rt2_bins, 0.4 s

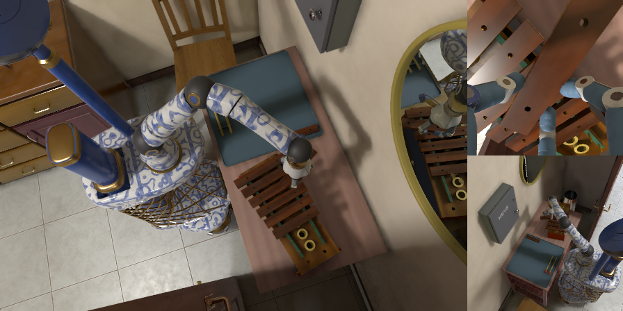R 518 -267 228, 2 -1 -100, 50 -86 2, 36, tips 0 -31 147, 19 14 145, -19 14 145. Base. Camera 340 -539 1400, -1 33 -94, 95 -30 -11

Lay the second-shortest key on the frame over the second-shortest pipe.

0 119 111 120 127 128 119 217 128 128 128 128 128 128 128 128 128 128 128 128
